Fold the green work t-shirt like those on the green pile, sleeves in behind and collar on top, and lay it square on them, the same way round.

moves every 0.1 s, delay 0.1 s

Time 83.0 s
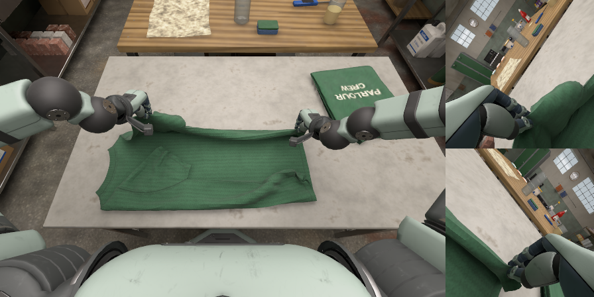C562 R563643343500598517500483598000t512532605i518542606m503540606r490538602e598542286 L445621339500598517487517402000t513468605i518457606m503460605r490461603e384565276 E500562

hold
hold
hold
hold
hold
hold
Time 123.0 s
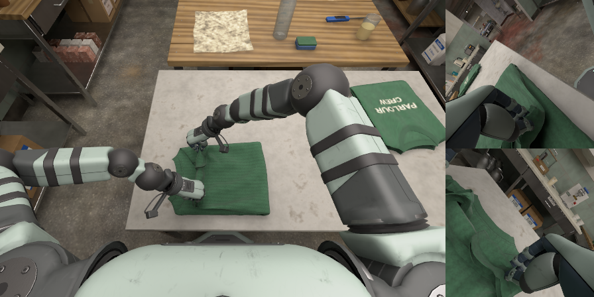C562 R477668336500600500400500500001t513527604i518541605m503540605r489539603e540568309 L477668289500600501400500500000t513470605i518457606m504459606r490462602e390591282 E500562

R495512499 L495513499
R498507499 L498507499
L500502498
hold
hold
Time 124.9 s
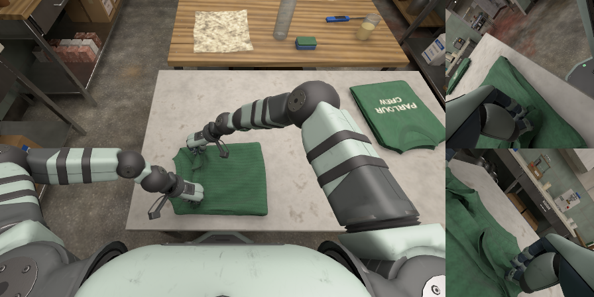C562 R475674336489599500401489500001t513527604i518541605m503540605r489539603e542578309 L475674289489599500401489500000t513470605i518457606m504459606r490462602e395592286 E500562

R500500499500500507500 L500501499501500507500
R500500499 L500500499500500504500
R500500499500500501500
hold
hold
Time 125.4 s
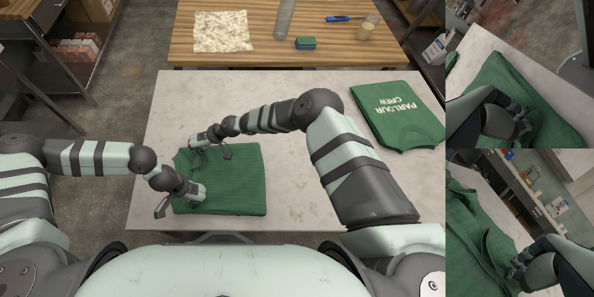C562 R474674336480598500402480500001t513527604i518541605m503540605r489539603e545582309 L475674289479598500402479500000t513470605i518457606m504460606r490462602e399592291 E500562

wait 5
Rt505538479i496476486m501489493r500500499 Lt505462478i496525486m501511493r500499500
Rt502525489i498490494m500500497r499508501 Lt502475489i498511495m500501497r499492501
Rt500501499i500511500m500514500r499519501 Lt500501499i500491500m500486500r498476502
Rt499485500i501521500m500523501r499524500 Lt499517500i500479499m500476500r499472501
Rt500481501i503520500m500519500 Lt500521500i501479499m500479500r500482499
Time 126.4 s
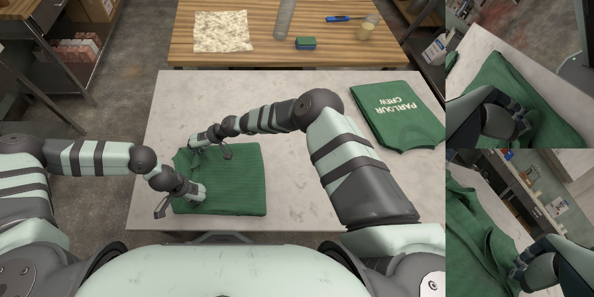C562 R474674336480598500402480500006t513529603i515548605m503548605r488551604e546582309 L475674289479598500402479500005t513470604i517452606m503452605r488448604e399592291 E500562

Rt500480500i502517499m500515499r501510499 Lt500519500i500483499m500485500r502491498
Rt500486499i501507499m500507499r501505499 Lt500507500i500493500m500494500
Rt500490499i500502500m500503500 Lt500501500i500499500m500498500
Rr501501500 Lt500498500
Rt500497500 Li500501500
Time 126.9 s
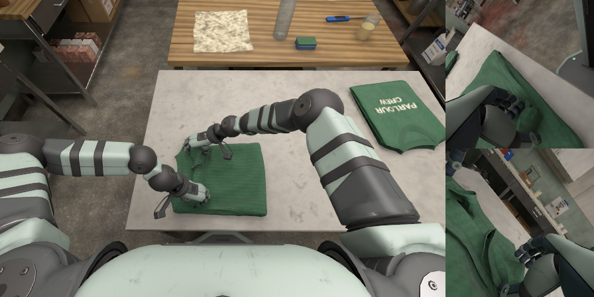C562 R474674336479598500402479500046t513508603i518566605m503566605r489566602e546582309 L475674289479598500402479500042t513488604i518433605m503434605r490434602e400592291 E500562

Rt500499501
Rt500500501
Rt500501501
Rt500502501
hold
Rt500502500
Rt500502500
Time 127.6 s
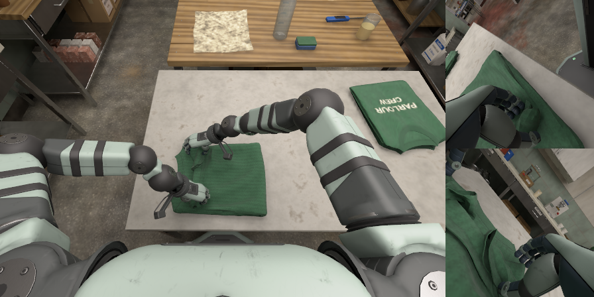C562 R474674336480598500402480500042t513511605i517566605m503566605r490566602e546582309 L475674289479598500402479500041t513487604i518434605m503434605r490434602e400592291 E500562

Rt500502500
Rt500502500 L500500499
hold
R500500498
L500499499
hold
R499499499t500501500 L500499499
L499500499
R498499499 L498500499
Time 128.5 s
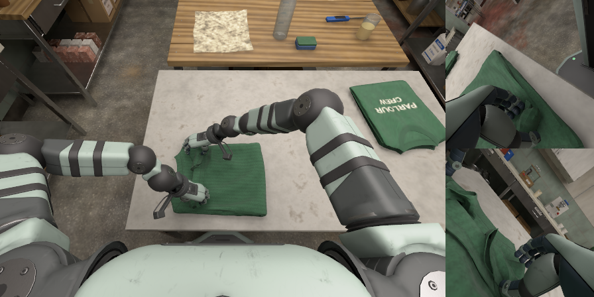C562 R474674336479598500402479500041t513513605i517566605m503566605r490566602e545582309 L474674289479598500402479500041t513487604i518434605m503434605r490434602e399592290 E500562

R496500499 L496500499
R494500499 L494499499
R492500498 L492500499
R491500498 L491500499
R489500498 L489500499
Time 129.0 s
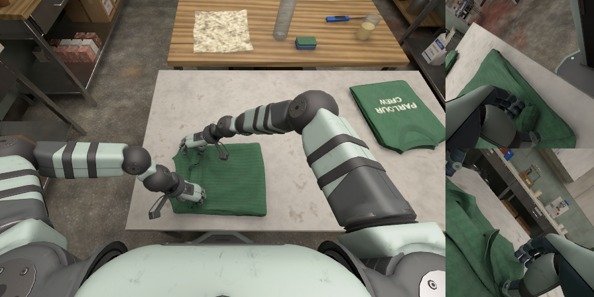C562 R470674336479598500402479500041t513513605i517566605m503566605r490566602e543583309 L471674289479598500402479500041t513487604i518434605m503434605r490434602e397591288 E500562

R488500498 L488500500
R487500498 L487500500
R486500499 L486500500
R486500499t500500499 L486500499
R486500498 L485500499i500501500
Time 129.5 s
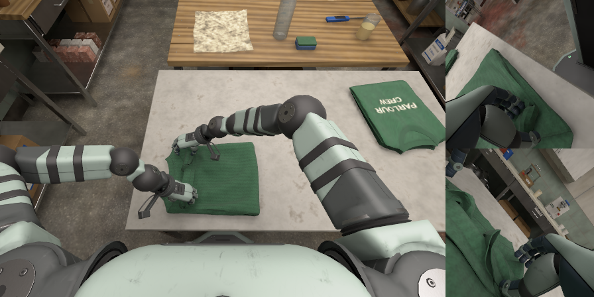C562 R463675336480598500402479500041t513513605i517566605m503566605r490566602e538585308 L464675289479598500402479500041t513487604i518434605m503434605r490434602e391589284 E500562

R486500498 L485500499
R486500498 L487500499
R487499498 L487500499
R489499499 L488500500500500500500
R490500498t500501501 L489500500
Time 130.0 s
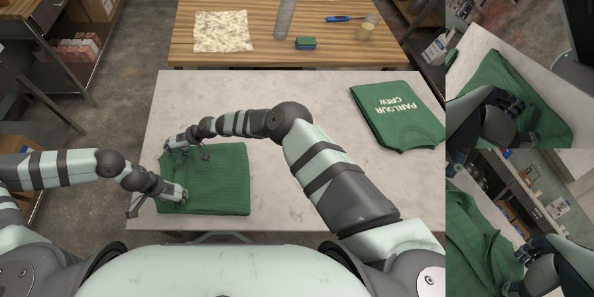C562 R456675335480598500402480500041t512512604i517566605m503566605r490566602e533587306 L457675289479598500402479500040t513487604i518434605m503434605r490434602e386587278 E500562

R491500498 L490500499
R493500499 L492500499
R495500499t500502500 L494500499
R497498499t500502500 L496498499500499500500e497501494
R498494498 L497494499
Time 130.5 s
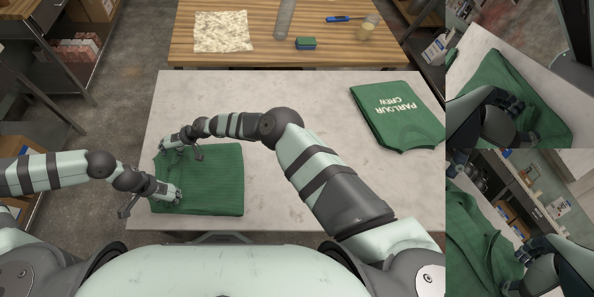C562 R451675336480598500402480500041t512513605i517566605m503566605r490566602e529589305 L451675289479598500402479500040t513487604i518434605m503434605r490434602e383585274 E500562

R499489499 L497490499500499500500
R499484499 L498484500501499500500
R500481499t501500500e505486504 L499480499501498500500
R501479499t500499500e506484504 L500479498
R501480499e503486503 L500482498500499501500
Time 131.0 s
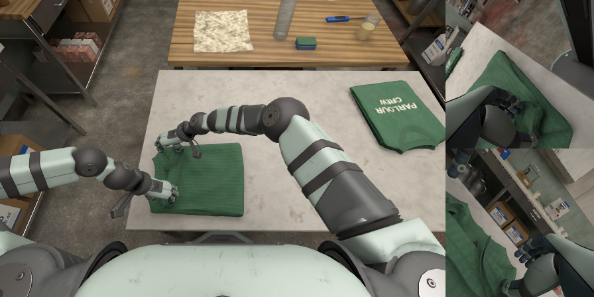C562 R450668335479598500402479500040t513514605i517566605m503566605r490566602e530584306 L450667289480598500402480497040t513487604i518435605m503434605r490434602e381582270 E500562

R501488499e501492501 L501489500
R501496499 L501496500
hold
hold
R505499498t500502500i500498500m500498500r500497500 L505500499t500498500i500503500m500502500r500503500
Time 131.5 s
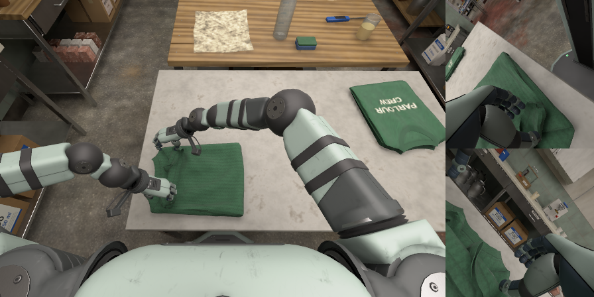C562 R450664335479598500402479500040t513513605i517566605m503566605r490566602e531579307 L450664289479598500402479496040t513487604i518435605m503434605r490434602e380580269 E500562

R509499497501500499500t500505500i500495500m500495500r500495500 L509500500500500499500t500495500i500505500m500505500r500505500
R512499498r500495500 L511500501i500505500m500505500r500505500
R512500497500500499500t500505500i500495500m500495500r500495500 L511500502500501499500t500496500i500505500m500505500r500505500
R513500497t500504500i500495500m500495500r500494500 L512500502500501498500t500496500i500505500m500505500r500505500
R514501497500500499500t500504500i500495500m500495500r500495500 L512500502500501498500i500505500m500505500r500505500
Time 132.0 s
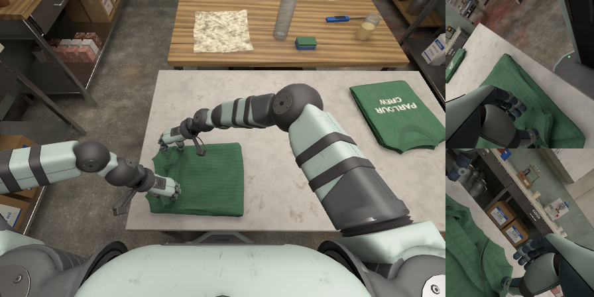C562 R455664334481598500402481500029t513518605i517560605m503561605r490560602e534577308 L454664290481598500402481497029t513482604i518441605m503440605r490440602e382581272 E500562

R514502497500500498500t500504500i500495500m500495500r500494500 L512501502500501499500t500496500i500505500m500505500r500505500
R513502496t500505500i500495500m500495500r500494500 L512502502500501499500t500496500i500505500m500505500r500505500
R512502497500500499500t500505500i500495500m500495500r500494500 L511503501500501498500t500496500i500505500m500505500r500505500
R512503497500500498500t500505500i500495500m500495500r500494500 L511504501500501498500t500496500i500506500m500505500r500505500
R511505497t500505500i500495500m500495500r500494500 L510506501t500496500i500506500m500505500r500505500
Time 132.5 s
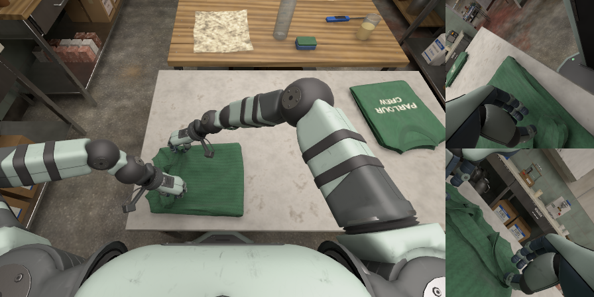C562 R461665333483599500401483500015t513525605i517553605m503553605r490551603e537575308 L460665292484599500401484499016t513477604i518448606m503447605r490447602e385583277 E500562

R510509497t500505500i500495500m500495500r500494500 L508509501500500499500t500496500i500506500m500505500r500505500
R509513497500499499500t500505500i500495500m500495500r500494500 L507512501t499495500i500506500m500505500r500506500
R507514497t500505500i500494500m500495500 L506514501500500499500t499495500i500506500m500505500r500506500
R504513498500500499500t500505500i500494500m500495500 L504513500t500495500m500505500r500505500
R502511499t500506500i500494499m500495500r500497499 L502512499500500499500t500495500m500504500e503510500
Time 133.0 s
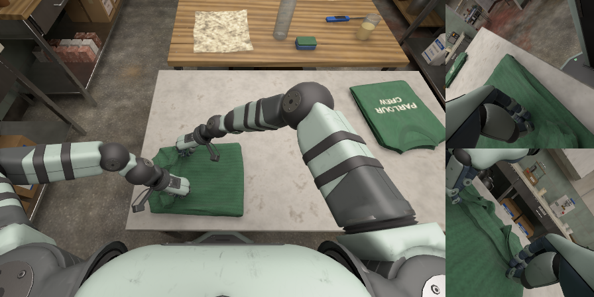C562 R466672332485599500401485499001t513532605i517545606m503545605r490543603e539577309 L463672293486599500401486500002t512471605i518457606m503455606r490456603e388586280 E500562

R500509499t500506500i500494498m500495500r500495499 L501511498t500495500e501510498
R500509498t500507500m500495500 L500509499t500494500
R500507499t501511497i500495498m500498499 L500507500t501494498i500504498m500502499r500503500
R500507499t503526489i498485494m501492496 L500507499t502482492i499512495m501506497r500504500
R500506499t505539478i497478488m502489493 L500506499t504470483i497519490m501510495
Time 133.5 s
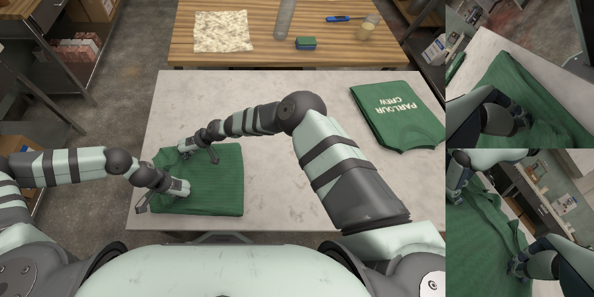C562 R466677333486599500401486500000t513537605i518542605m503540606r490538602e538582308 L463677293486599500401486500000t512467605i518460605m503459605r490459603e389590280 E500562

R500505498t506540474i496474485m502487492 L500505499t507463476i497523486m501512494
L500503499
Rt507535476 Lt508468478m501511493
Rt507533477m502489494 Lt507469479m501511493
hold
Li497519488
hold
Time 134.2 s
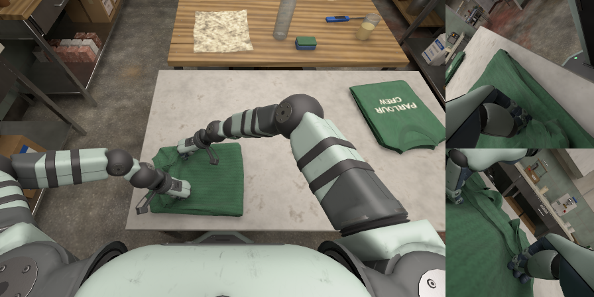C562 R465678333486599500401486499000t512546602i518540605m503538605r490538602e537584308 L463678293487599500401487500000t511460602i517464603m503460604r490462602e389591280 E500562

hold
hold
hold
hold
hold
hold
hold
hold
hold
hold
hold
hold
hold
hold
hold
hold
hold
hold
hold
Ri496477486
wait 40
Rt506528483i497481490m501493496r499504502 Lt506473484i498515491m501507496r499497501
Rt502501499i500503501m499514503r498519505 Lt503498500i501491503m499487503r497483504
Rt501464505i500533504m497540504r497541503 Lt502535504i503463505m499466504r498458503
R502503499t500449502i501546500m498546502r500545499 Lt500549501i502453502m499457502r500453499
Rt500450501i500546496m500543500r501535496 Lt502545500i500453498m500459500r501457496
Rt502451493i497533491m504528494r503517496 Lt501529495i498458490m500468496r503468493
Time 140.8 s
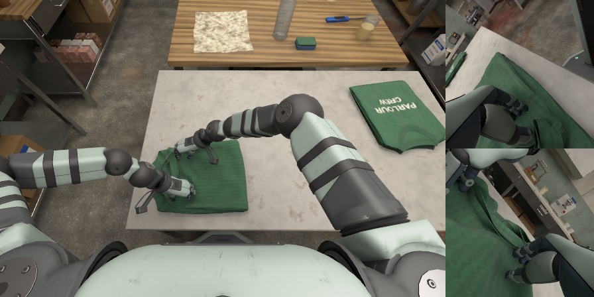C562 R464677334485599501401485499039t511522607i519574608m501575608r488579605e537584309 L463677294487599501401487499050t511494607i519433609m503430607r489427606e389590281 E500562

Rt503458489i498511496m503512496r502507498 Lt501511497i497469488m500473493r503478492
Rt505466488i499500500m501502499 Li498479490m500478494r502487494
Rt504479490r500501500 Li499491494r499502501
Rt503488494 Li501507504r498509504
Rt502492496 Lt500499500i502513507m500500501
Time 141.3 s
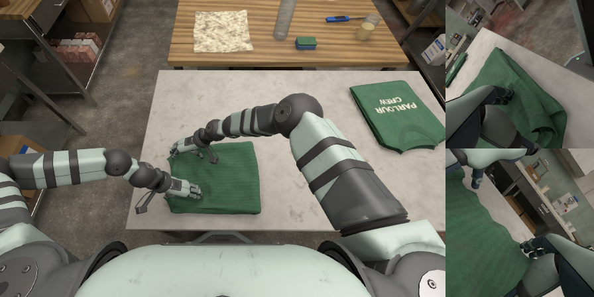C562 R465677333487599500401487499081t514478598i517589604m504591605r490590602e537583308 L464678293488599500401488500081t512511603i516396597m503397599r491402599e389591280 E500562

Rt501497498m500499500 Li502513506m500504503r499507503
Rt501498499 Li501511505m501506504r499507502
Rt501501500 Li501509503m501507504r499506502
Rt501505502 Li501508503m501508504r500505502
R502503498t501507504 Li501508503m500510504
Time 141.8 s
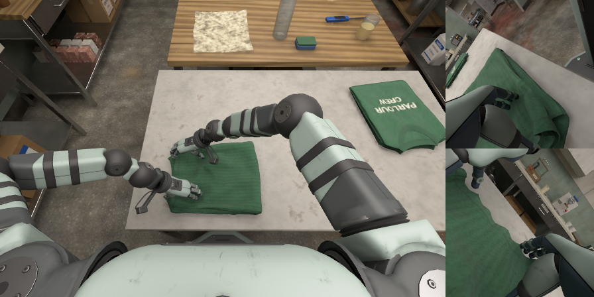C562 R465678333487599500401487499081t513476597i517589604m504590605r490590602e536583308 L464677293489599500401489500081t512510603i517409603m503401602r489411602e388591280 E500562

Rt501510505 Lm500511504
Rt501511505 Lt500501500m500512504
Rt501513505 Lm500512503r500500499
Rt501514505 Lm500512503r500499499
Rt501516505 Lm500513503r500498499
Rt501516505 Li500501500r500498500
